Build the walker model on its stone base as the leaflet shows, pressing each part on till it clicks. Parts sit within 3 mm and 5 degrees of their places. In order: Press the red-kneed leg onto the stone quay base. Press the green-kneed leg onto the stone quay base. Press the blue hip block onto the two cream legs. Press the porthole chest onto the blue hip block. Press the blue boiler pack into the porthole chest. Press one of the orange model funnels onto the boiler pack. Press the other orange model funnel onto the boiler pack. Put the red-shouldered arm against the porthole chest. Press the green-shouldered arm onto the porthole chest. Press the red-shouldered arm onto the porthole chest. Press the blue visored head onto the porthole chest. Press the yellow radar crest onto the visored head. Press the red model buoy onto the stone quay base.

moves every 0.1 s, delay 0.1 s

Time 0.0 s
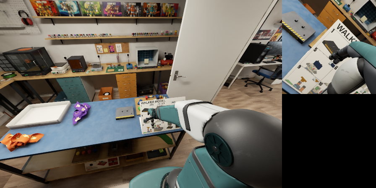C539 R523648360499600500484500599096t515488623i521606624m504606625e543536268 E491538

hold
R500498500
R500492500e500492500
R500483500e500483500
R500476500e500478499
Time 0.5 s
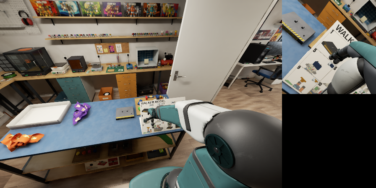C539 R523647360499600500484500599096t515488623i521606624m504606625e543537267 E491538

R500474500e501478496
R500474500e501479497
R500478500e500479500
R500480500e500478501
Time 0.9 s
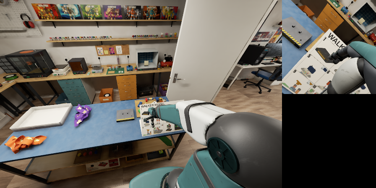C539 R523645360499600500484500599096t515488623i521606624m504606625e543537266 E491538

R500480500e500478501
R500478500e500478500
R501479500e500478501
R501484500e499478505
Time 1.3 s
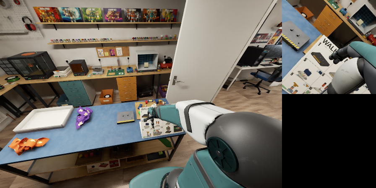C539 R523646360499600500484500599096t515488623i521606624m504606625e543537266 E491538

R500492500e499486506
hold
R500500500
hold
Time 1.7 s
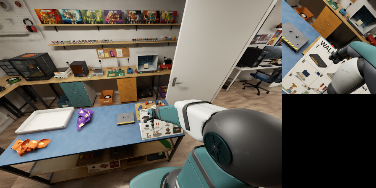C539 R523648360500600500484500599096t515488623i521606624m504606625e543536268 E491538

hold
hold
B507500500
B522500500
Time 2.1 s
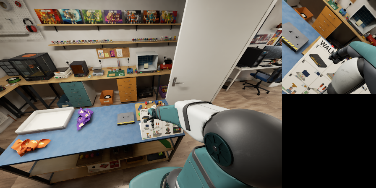C539 R523648360500600500484500599096t515488623i521606624m504606625e543536268 E491538

B538500500
B548500500
B549500500
B542500500
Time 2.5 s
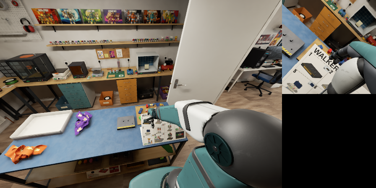C539 R523648360500600500484500599096t515488623i521606624m504606625e543536264 E491538

B528500500
B512500500
hold
hold
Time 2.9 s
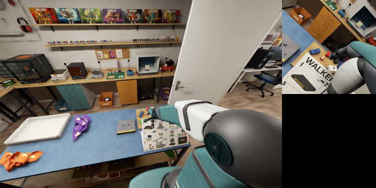C539 R523648360500600499484500599096t515488623i521606624m504606625e543536267 E491538

hold
hold
hold
Ri499500500m500490500
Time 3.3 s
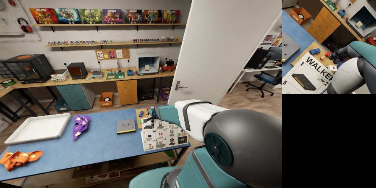C539 R523648360500600500484500599096t515488623i521606624m504606625e543536267 E491538

Ri497500500m500466493
Ri495500500m501445471
Ri495500500m502450457
Rm502471460
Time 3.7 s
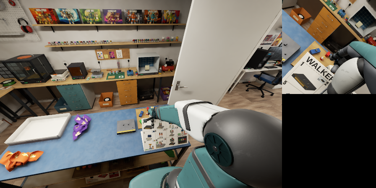C539 R523648360500600500484500599080t515488623i518605624m504561609e543536267 E491538

hold
hold
Rm500500495
Rt500501501i500498501m500500496
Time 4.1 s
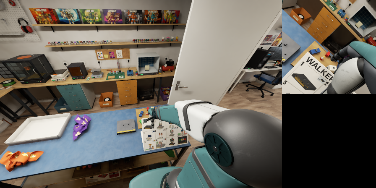C539 R523648360500600500484500599072t515488623i515605624m506544578e543536268 E491538

R502499502498503502500t500511502i500483502
R504497505496508504500t500512501
R508495510494514507500t500513501
R512495516492519509500t500509500i500491499
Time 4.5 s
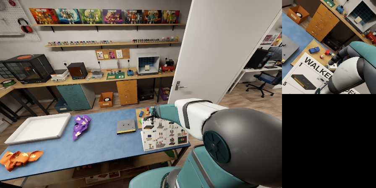C539 R524647361496600496492503600055t515496624i515590626m506544574e542536268 E491538

R518496521490523510500i500490500
R522497524490525510500t500503498i500490500
R525497525491526510500t500508499i500495500
R528498525491527509500t500511500i500497500
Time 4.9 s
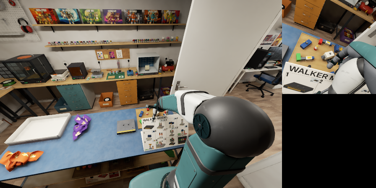C539 R530645370479597487524518595041t515505624i515579626m506544574e542537276 E491538

R530500524491527509500t500502500
R530502524492527508500t500511500i501485498m500500498
R529503521492527508500t500503500i500499500m501500500
R528503518492526507500t500504500m500500501
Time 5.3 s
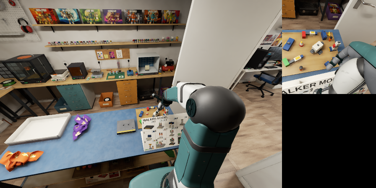C539 R540645380461591487555534576028t515514625i516571625m506544573e544539287 E491538

R524504514493523506500t500501500m500500501
R518505510494520505500
R511504506496514504500
hold
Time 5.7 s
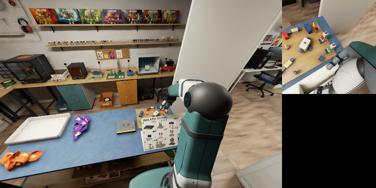C539 R548647386450586492572547551028t515517625i515576626m506544574e546542296 E491538

hold
R501500499
R501500500500500500500
hold
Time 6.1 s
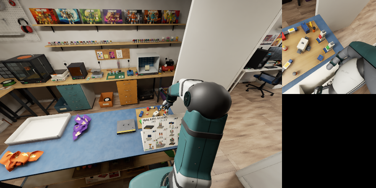C539 R549647386449586493573548549028t515517625i515576626m506544574e547542297 E491538

R500500501500498500500t500502500i500498500
R500501502501493498500t500508499i500492499m500500499
R501502506502488497500t500503500i500498500m499500500
R503505513503482495500t500510498i500491498m500500498
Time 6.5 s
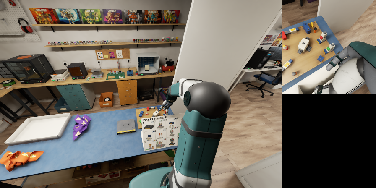C539 R549647387451587490571546554022t515521624i515572625m506544574e547543298 E491538

R506507519504478493500t500498500i500502500m500500501
R508510525504475492500
R510513529504474491500
R511516532504474490500
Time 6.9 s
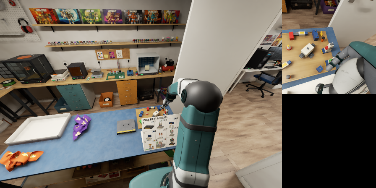C539 R552651395465592481553536576022t515521624i516572625m506543574e548545304 E491538

R513517534505474489500
R515519536505474489500
R517521537505474488500
R518524538504474487500
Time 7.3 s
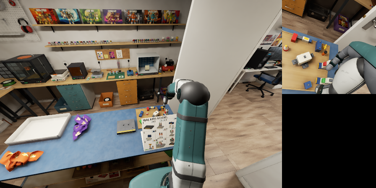C539 R559658409488597477525525593023t515520624i515573625m506544575e550553317 E491538

R520526539504475487500
R522530538504475486500
R522533537504476486500
R521535533504480488500
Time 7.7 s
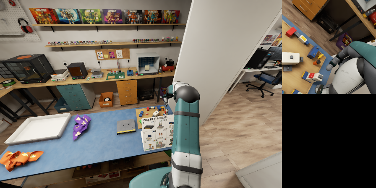C539 R568670425514597482493519598023t515520624i515573625m506544575e553566330 E491538

R519534527503484490500
R515532518502491493500
R510527510502497497500
R505516504
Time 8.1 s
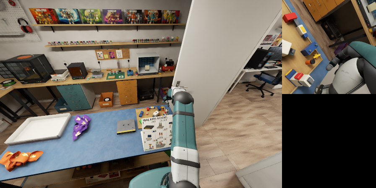C539 R575684436529595489477518596023t515520624i515573625m506544575e556581340 E491538

hold
R500500500
hold
R500503499
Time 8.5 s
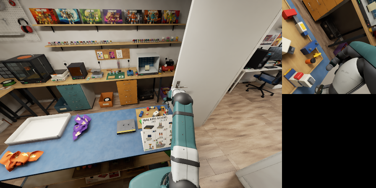C539 R576686436529595490477517596023t515520624i515573625m506544575e557584341 E491538

R501511498
R503521497
R504528497
R504529496500501500500
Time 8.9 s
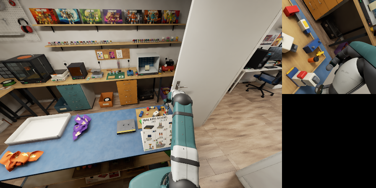C539 R577692435529595490477517596023t515520624i515573625m506544575e558586342 E491538

R503524497
R503517498
R502509499
hold
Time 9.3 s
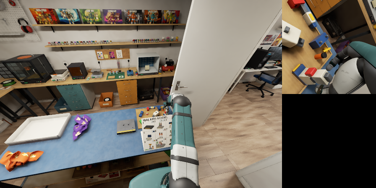C539 R578701434529595489478518596023t515520624i515573625m506544575e559591344 E491538

hold
R500500500
Rt500504500i500496500
hold
Rt500504500
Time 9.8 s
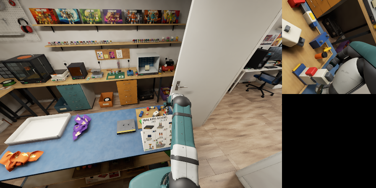C539 R578701434529595489478517596021t515521624i516572625m506544575e559592344 E491538

Rt500504500i500496500
hold
Rt500503500i500496500
Rt499503500i499496500
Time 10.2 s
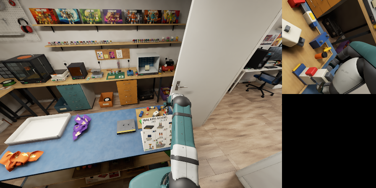C539 R578701434529595489478517596015t516526624i516568625m506544575e559592344 E491538

Rt499503500i499496500
Rt500503500i500496500
Rt500504500i500495500
Rt500501500i500498500
Ri500498499m500500498
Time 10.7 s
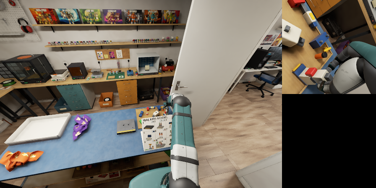C539 R578701434529595489478517596010t515529624i515564626m506544575e559592344 E491538

Rm500500497
hold
Rt500503500i500498500m500500498
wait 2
R499498500
R498497501
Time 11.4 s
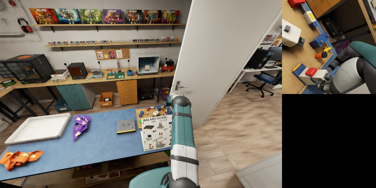C539 R578701434529595489478517596010t515529625i515564626m506544571e559592344 E491538

R495497503500499500500
R493499505
R494502505500499500500
R497503503500498499500
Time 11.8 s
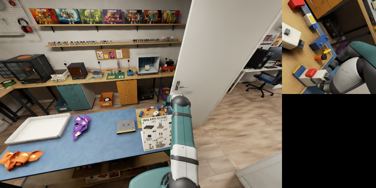C539 R577701435529595489477518596010t515529625i515564626m506544571e558592345 E491538

R498502500501494497500
R498501499502490494500
R497501499504485491500
R497502499505482488500
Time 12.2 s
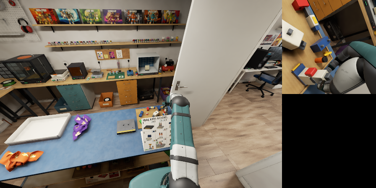C539 R576701436534594493470517594010t515529625i515564626m506544571e557592345 E491538

R497501498506481486500
R497501498508481485500
R497502498508483486500
R498502498508486487500
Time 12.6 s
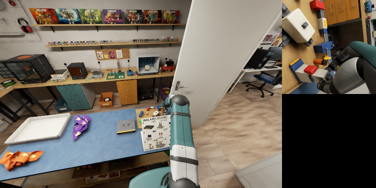C539 R575702436551585513450517585010t515529625i515564626m506544571e556589344 E491538

R499502498508489489500
R499501498507491491500
R499501498504495495500
hold
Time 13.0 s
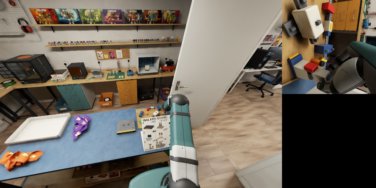C539 R575702436560574531439517577010t515529625i515564626m506544571e555588344 E491538

R501500500
R501500500500500500500
Rt500502499
R500500500t500501500i500499500
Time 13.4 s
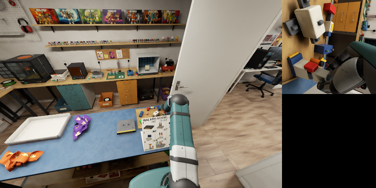C539 R575702436561572533438517576010t515529625i515564626m506544571e555588344 E491538

Rt500499500i500501500
Rt500497500i500503500
Rt500495500i500506500
Rt500490500i500510500m500500501
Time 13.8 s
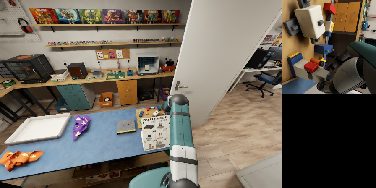C539 R575702436561572533438517576012t515527625i515565626m506544571e555588344 E491538

Rt500493500i500508500m500500502
hold
Ri500501500m500500502
Rt500500499
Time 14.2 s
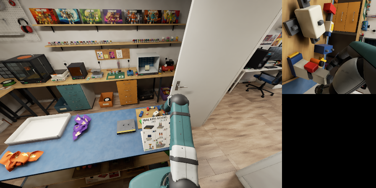C539 R575702436561572533438517576025t515519625i515574626m506544574e555588344 E491538

hold
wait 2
R501500500497503503500
R501499501495506507500
R501499501494508509500
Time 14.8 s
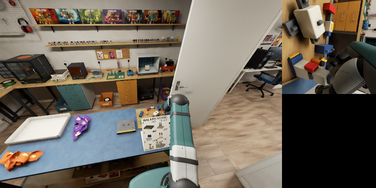C539 R575702436559575530439517578024t515520624i515574626m506544574e555588344 E491538

R501499501494509509500
R502499501495508507500
R501499501496506506500
hold
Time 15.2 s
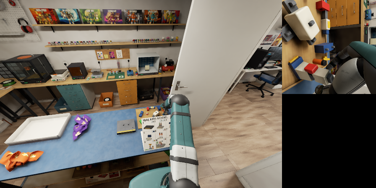C539 R576702436553583517447517583024t515520624i515574626m506544574e555589344 E491538

R500499501499501501500
R500500500
hold
Rt500504501i500493500
hold
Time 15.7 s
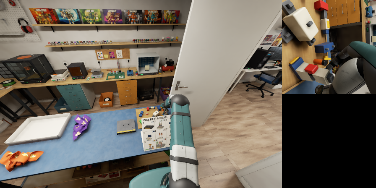C539 R575702436552584515448518584024t515520624i515574626m506544574e556589344 E491538

Rt500504500i500493499
Rt500505500i500493500
Rt500505500i500494500
Ri500495500
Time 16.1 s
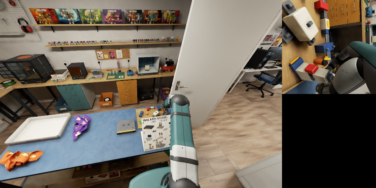C539 R575702436552584515448518584016t515524624i515566626m506544574e556589344 E491538

Rt500505500i501493500
Rt500501499i500497499
Rt500503499i500496499m500500499
Rm500500498
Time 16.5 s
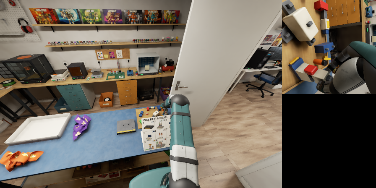C539 R575702436552584515448517584011t515527625i515562626m506544574e556589344 E491538

Rm500500497
hold
hold
R500500500502497498500
R499500499503494495500
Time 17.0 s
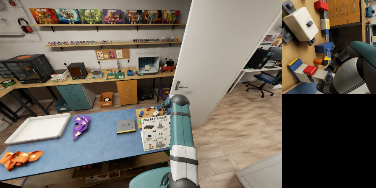C539 R575702436552584515448518584011t515527624i515561626m506544571e556589344 E491538

R499501498504493494500
R499500499504494494500
hold
R500500500501499499500
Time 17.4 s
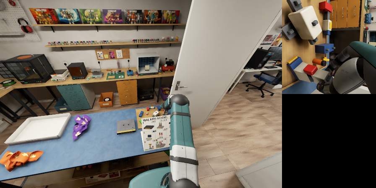C539 R575702436557579523442517580011t515527624i515561626m506544571e555588344 E491538

hold
hold
Rt500502500i500498500
Rt500501500i500499500
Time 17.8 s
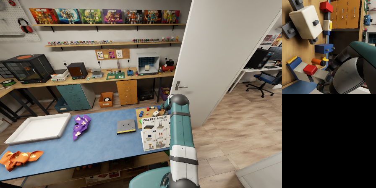C539 R575702436557578525442517580011t515527624i515561626m506544571e555588344 E491538

Rt500499500i500501500
Rt500497500i500503500
Rt500495500i500505500
Rt501490499i500513499m500500501
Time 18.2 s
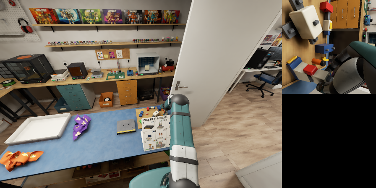C539 R575702436557578525442517580013t515525625i515563626m506544571e555588344 E491538

Rt501493500i500510500m500500502
Rt500498500
Rt500502500i500502500m500500502
hold
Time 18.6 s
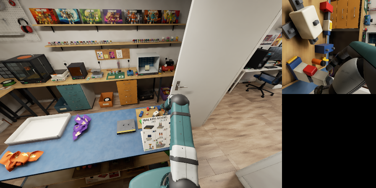C539 R575702436557578525442517580026t515518624i515574626m506544573e555588344 E491538

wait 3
R502500499499501501500
R504500498499502501500
R504500498
hold
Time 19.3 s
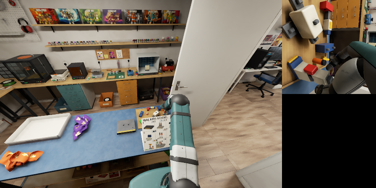C539 R576702436557579523443518580024t515520624i515574626m507544574e556588344 E491538

hold
hold
Rt500504500i500494500
hold
Rt500504500i500494500
